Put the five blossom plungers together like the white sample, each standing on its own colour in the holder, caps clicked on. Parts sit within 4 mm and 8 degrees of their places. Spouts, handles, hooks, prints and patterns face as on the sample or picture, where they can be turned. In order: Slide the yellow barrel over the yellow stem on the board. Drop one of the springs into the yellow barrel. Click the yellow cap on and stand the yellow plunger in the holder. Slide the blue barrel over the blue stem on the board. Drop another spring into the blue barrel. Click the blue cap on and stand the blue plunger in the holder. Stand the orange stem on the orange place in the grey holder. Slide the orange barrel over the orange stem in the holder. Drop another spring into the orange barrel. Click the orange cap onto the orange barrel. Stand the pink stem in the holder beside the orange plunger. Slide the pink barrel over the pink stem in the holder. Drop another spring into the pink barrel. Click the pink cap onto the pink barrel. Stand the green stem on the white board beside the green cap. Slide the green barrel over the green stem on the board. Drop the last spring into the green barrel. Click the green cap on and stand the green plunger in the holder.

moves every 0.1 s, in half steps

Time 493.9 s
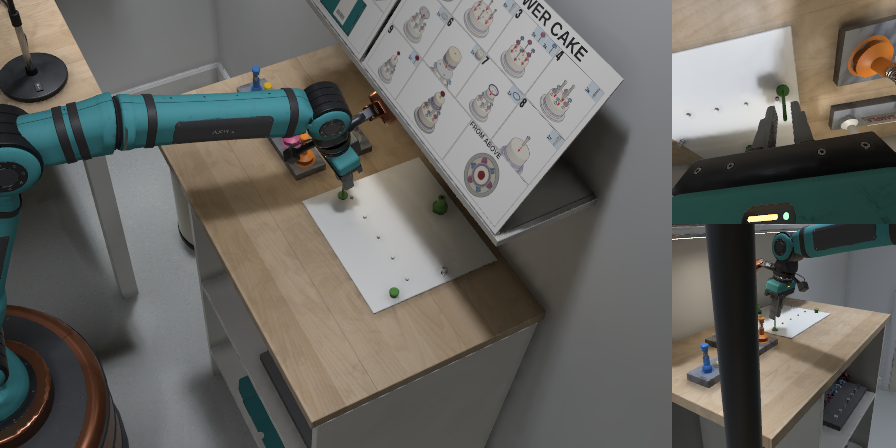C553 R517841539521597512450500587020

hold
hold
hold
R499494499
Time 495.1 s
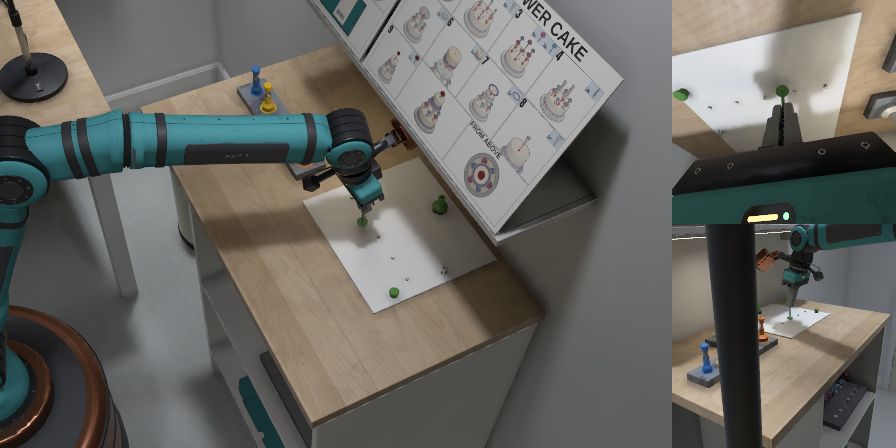C553 R528837516520597513450499587003

R553494378
R552500382
R545504398
R534508418
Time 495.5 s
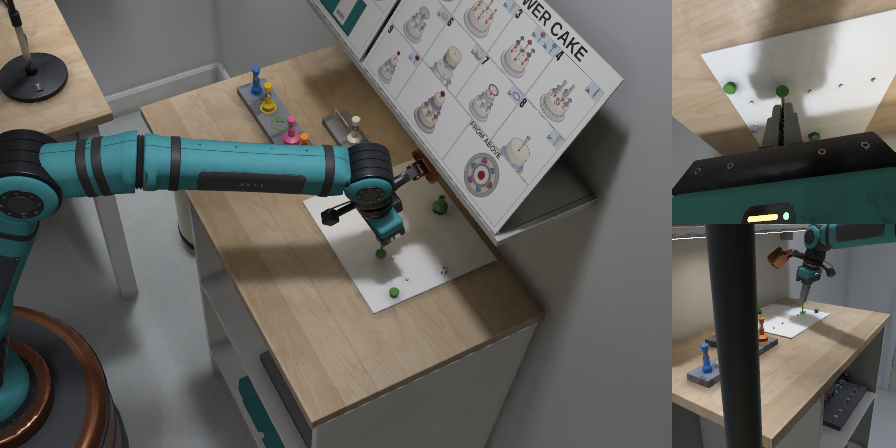C553 R536837498520597513450499586003

R521510445
R513512467
hold
hold
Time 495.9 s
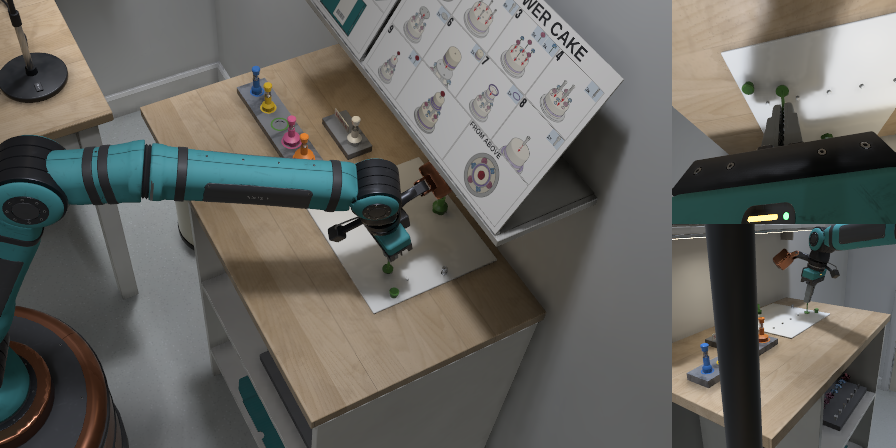C553 R538839492521597512450500587003

hold
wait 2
R497500500
R496504499
R496508499
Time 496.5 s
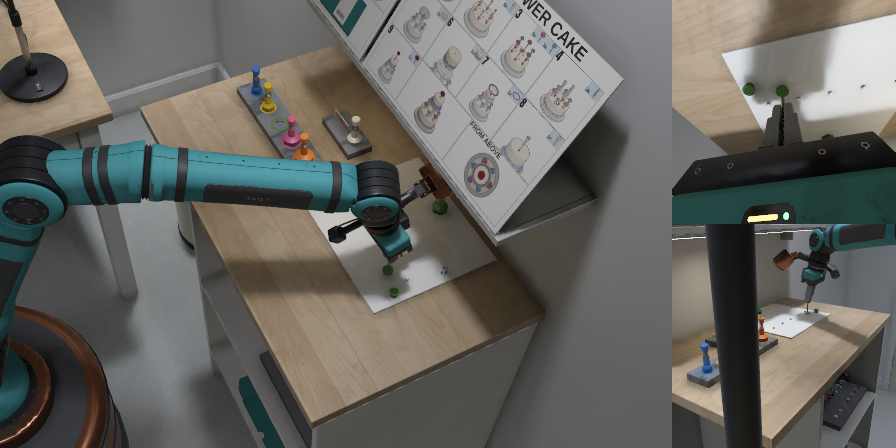C553 R538840492521597512450500587003

R496508499
R497506500
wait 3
R499498501500500500526
hold
hold
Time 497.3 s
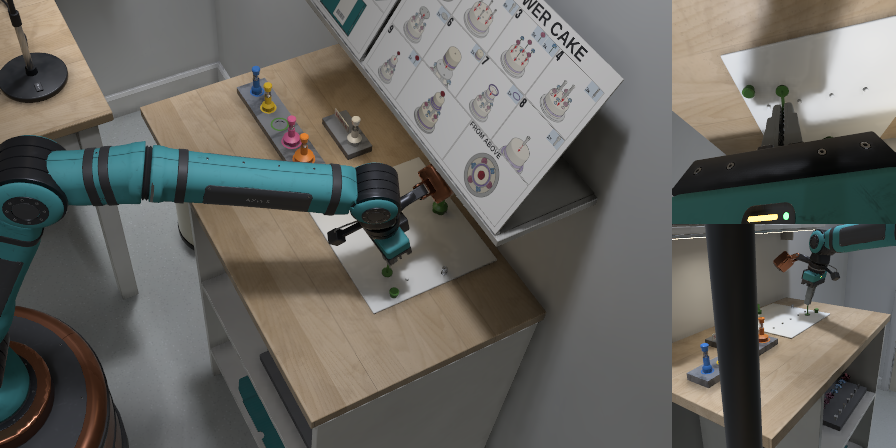C553 R538841492521597512450500587003

hold
hold
hold
hold
